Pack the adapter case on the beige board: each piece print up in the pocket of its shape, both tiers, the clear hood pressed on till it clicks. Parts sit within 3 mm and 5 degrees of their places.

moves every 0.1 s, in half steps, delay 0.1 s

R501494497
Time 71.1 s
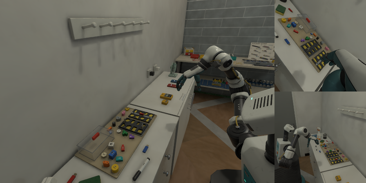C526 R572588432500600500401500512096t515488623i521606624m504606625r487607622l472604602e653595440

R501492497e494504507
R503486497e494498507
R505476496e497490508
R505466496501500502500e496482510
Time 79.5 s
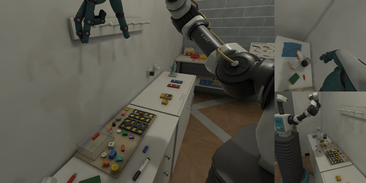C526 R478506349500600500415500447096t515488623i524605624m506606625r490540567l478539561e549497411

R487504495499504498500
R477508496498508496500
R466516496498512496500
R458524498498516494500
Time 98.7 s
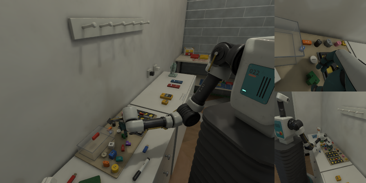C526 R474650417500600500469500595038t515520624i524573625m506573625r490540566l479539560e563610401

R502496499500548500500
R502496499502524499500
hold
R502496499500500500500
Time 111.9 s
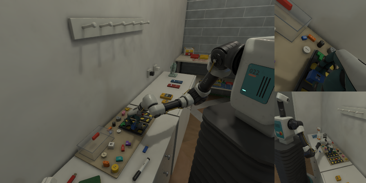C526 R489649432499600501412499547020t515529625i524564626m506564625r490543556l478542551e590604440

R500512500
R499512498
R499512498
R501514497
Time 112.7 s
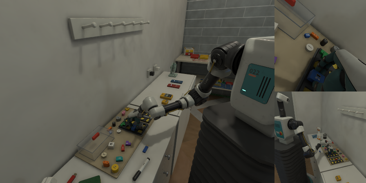C526 R489654432499600500411499545020t515529625i524564626m506564625r490543556l478542551e591604439

R499498498
R497498497
hold
hold
hold
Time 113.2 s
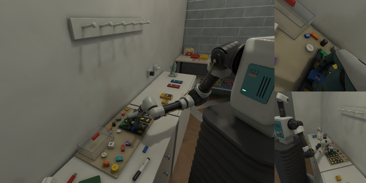C526 R488654432499600500411499545020t515529625i524564626m506564625r490543556l478542551e590605439

Rt501508498i499496499m500496499
Rt501500500i500499500m500499500
Rt500498500i500502500m500502500
Rt500496500i500504500m500504500
Ri500504500m500504500
Ri500504500
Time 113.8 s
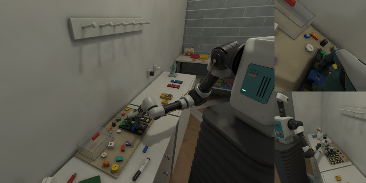C526 R488654432499600500411499545027t515525625i524567626m506567626r490543556l478542551e590605439

Ri500502500r500500503l501498503
Rt500501500r500498506l500498505
R499480498i500499500r500499504l500499504
R496452500500504500500r500498505l500500502
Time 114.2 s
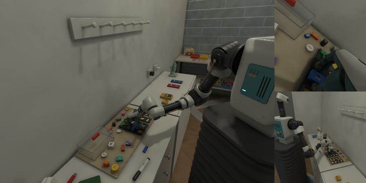C526 R488654432499600500411499545030t515524625i524570626m506569626r490542560l478540555e590605439

R479444506500516500500r500499504l501500502
R455462516500536500500r500498503
R435484522500550500500r500500502l500500502
R429500522500556500500r500500502l500500502
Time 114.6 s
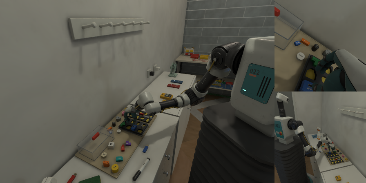C526 R482645435498600500420499560029t515525625i524569626m506569626r490540565l479539557e584604439

R431506522500556500500
R431508522501556497500
R432508523501556497500
R432506523500556500500
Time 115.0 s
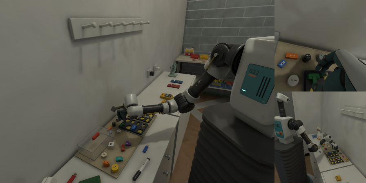C526 R467647440500600499450500587029t515525625i524569626m506569626r490540566l478539559e564606424

R437506521501552502500l500500501
R447504517502544499500
R457502515502538499500
R474498511500524500500
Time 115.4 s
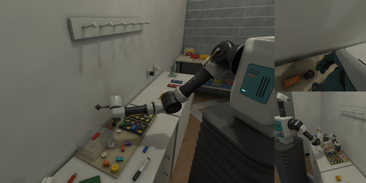C526 R455649445500600499483501599029t515525625i524569626m506569626r490540566l478539560e542597412

R493498503501510502500
hold
hold
hold
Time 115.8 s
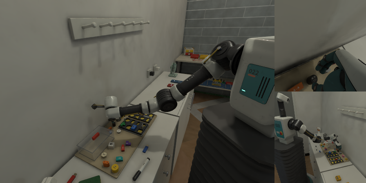C526 R452649446500600500491500600029t515525625i524569626m506569626r490540566l478539560e535592409

hold
hold
R504496498
hold
hold
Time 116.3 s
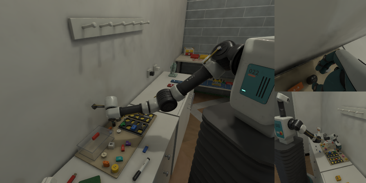C526 R452649446500600500491500600029t515525625i524569626m506569626r490540566l478539560e535592409

R504494498
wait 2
R504512498500504500500t500499500i500501500m500501500
R504526498500506500500
R504528498
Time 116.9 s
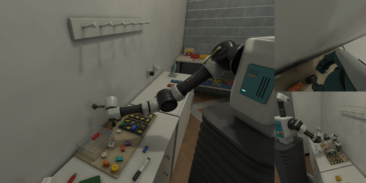C526 R453650446500600500492500600029t515525625i524569626m506569626r490540566l478539560e535592408

R504520498
R504510498500500500500
R504500498
hold
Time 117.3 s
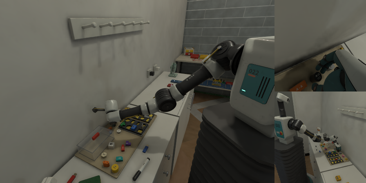C526 R453656446500600500494500600031t514524625i524569626m506570626r490540566l478539560e533590407

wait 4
R503494501
hold
hold
hold
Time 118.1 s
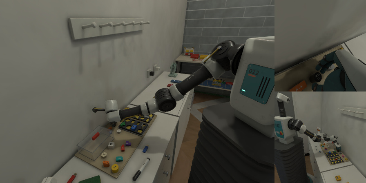C526 R453655446500600500494500600031t514524625i524569626m506570626r490540566l478539560e533590407

Rt501506500i500493500m500494500
hold
Rt500506499i500493499m500494499
Rt500505499i500493499m500494499
Rt500500499i500498500m500494500
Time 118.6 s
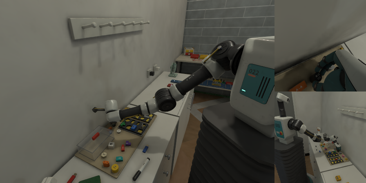C526 R453655446500600500494500600019t515529624i524563626m506563626r490540566l478539560e533590407

Rt501503499i499498499m500499499
Rt501510497i499497498m500498498r500500498l501500498
Rt501516496i499494498m500496497r500500497
R504478498i499493498m500495498r500500497l501500497
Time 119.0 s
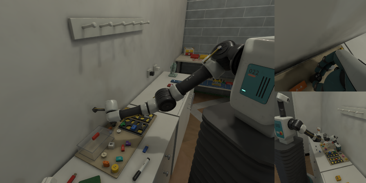C526 R453655446500600500494500600018t515530624i524562625m506562625r490540565l479539559e533590407

R506448498m500494498r500500497
R519436499500494500500r500500497l501500498
R540452497500484500500r500500497l500500498
R558470494500476500500r500500497l500500498
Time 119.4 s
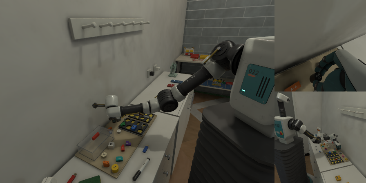C526 R455647446500600500491500600017t515531624i524562625m506562625r490540562l479540556e537593410

R568482492500470500500
R574490491500466500500r500501497l500501498
R577496493500466500500
R579498492500466500500
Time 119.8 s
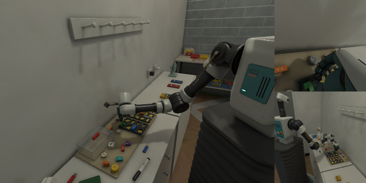C526 R469644444500600500469500595017t515531624i524562625m506562625r490541558l479540553e555603420

R578498490500464500500r499501498l500501498
R578498490500464500500
R578498490500466500500
R576498491500466500500r500502499
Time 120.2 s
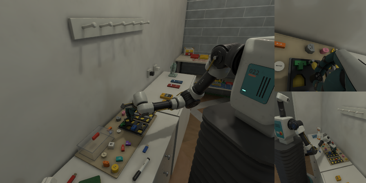C526 R485644443499600501446499584017t515531624i524562625m506562625r490542556l478541551e576605434

R576498491500466500500
R576500491500466500500
R563514491500472500500
R548530491500478500500
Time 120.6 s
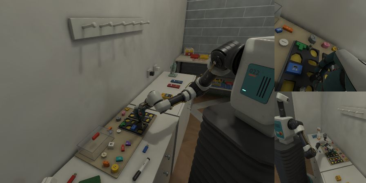C526 R501645441499600501427498569017t515531624i524562625m506562625r490543556l478541551e594596450

R526526494500488500500
R509510496
hold
hold
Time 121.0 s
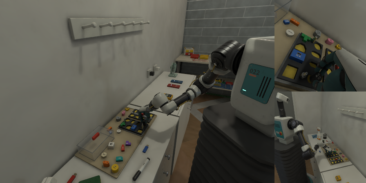C526 R506649441498600501422498563017t515531624i524562625m506562625r490543556l478541551e602593454

hold
hold
R497500497
hold
hold
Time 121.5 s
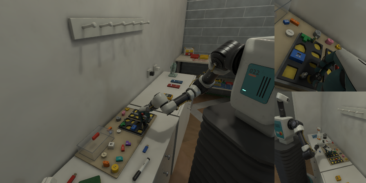C526 R506649441499600501422498563017t515531624i524562625m506562625r490543556l478541551e602593454

hold
R498502494500502500500
R498508494500504500500
R498512496500504500500
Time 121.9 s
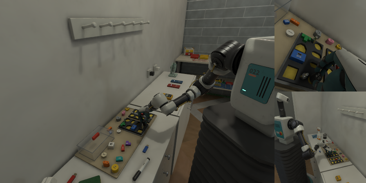C526 R506650440498600501423498564017t515531624i524562625m506562625r490543556l478541551e602594453

R499512498
R499512498
R498512496
R498508496
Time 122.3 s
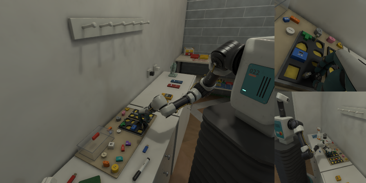C526 R506653440498600501424498565017t515531624i524562625m506562625r490543556l478541551e602597449

hold
hold
hold
Rt501506499i499496499m500497499
Rt501500500i500499500m500499500
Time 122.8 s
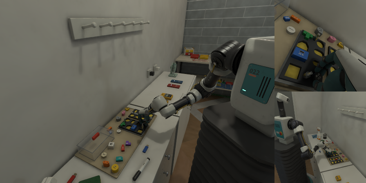C526 R506654440498600501424498565017t515531624i524562625m506562625r490543556l478541551e602598448

Rt500498500i500502500m500502500
Rt500497500i500503500m500504500
Rm500503500
Rt500499500i500503500m500502500
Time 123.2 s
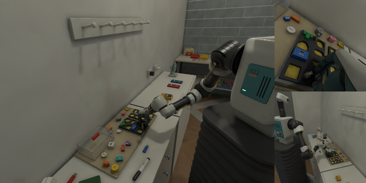C526 R506654440498600501424498565023t515527624i524565626m506565625r490543556l478541551e602597448

Rm500501500r500499502l501498503
Rr500498506l501498505
R497478497500498500500r500498504l500499504
R492444490501494502500r500499506l500500502
R480436472500478500500r500499505l500500502
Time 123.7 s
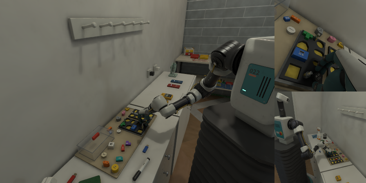C526 R506653440498600501424498564025t515527624i524567626m507567625r490541560l479539555e602597449

R462458444500456500500
R448484426500440500500r500500502l500500502
R443496419500436500500r500500501
R443502419501434497500r500500501l501500502
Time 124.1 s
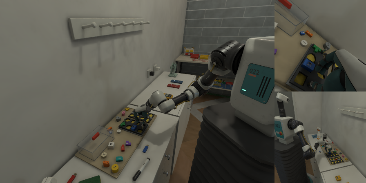C526 R499644431498600500409498541025t515527624i524567626m507567625r490540565l478539557e598596450

R444504421500434500500
R444502421500434500500
R444502421500436500500
R445502423500436500500
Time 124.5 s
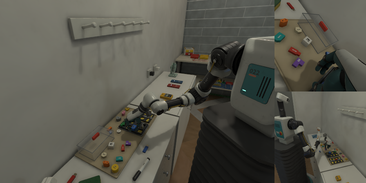C526 R487645414499600500400499495025t515527624i524567626m507567625r490540566l479539559e589604439

R445504423500434500500
R445502423500434500500
R447502422500434500500
R446502420500434500500
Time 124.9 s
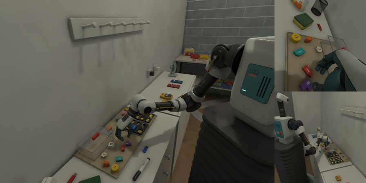C526 R475646399500600500413499451025t515527624i524567626m507567625r490540566l479539559e573608427

R444502421500434500500
R445500423500436500500
R447500422501436502500
R452502429501440502500
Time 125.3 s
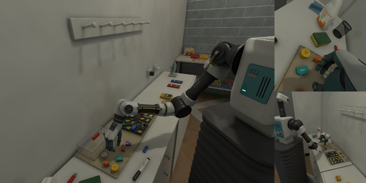C526 R464647383500600500445500416025t515527624i524567626m507567625r490540566l479539559e553605411

R460506439500448500500
R469506450500458500500
R483502470501474502500
R498498490501490502500
